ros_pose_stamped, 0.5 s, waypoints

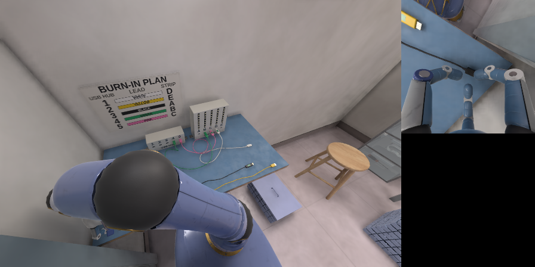R 248 398 809, -1 1 -100, 0 100 1, 25, tips 0 -20 132, 18 10 132, -18 10 132. Base. Camera 14 122 1419, 64 -25 -73, -37 -93 0
pose: {position: {x: 0.2476, y: 0.3975, z: 0.8086}, orientation: {x: 0.001, y: -1.000, z: -0.007, w: 0.004}}
gripper: {position: 0.0246}
thumb: {thumb_x: 0.0000, thumb_y: -0.0199, thumb_z: 0.1319}
index: {index_x: 0.0177, index_y: 0.0101, index_z: 0.1319}
middle: {middle_x: -0.0179, middle_y: 0.0103, middle_z: 0.1319}
base: {forward: 0.0000, left: 0.0000, turn_left: 0.000}

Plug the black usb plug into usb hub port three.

pose: {position: {x: 0.2468, y: 0.3979, z: 0.7847}, orientation: {x: 0.003, y: -1.000, z: -0.012, w: 0.003}}
gripper: {position: 0.0153}
thumb: {thumb_x: 0.0000, thumb_y: -0.0155, thumb_z: 0.1330}
index: {index_x: 0.0133, index_y: 0.0074, index_z: 0.1328}
middle: {middle_x: -0.0134, middle_y: 0.0076, middle_z: 0.1329}
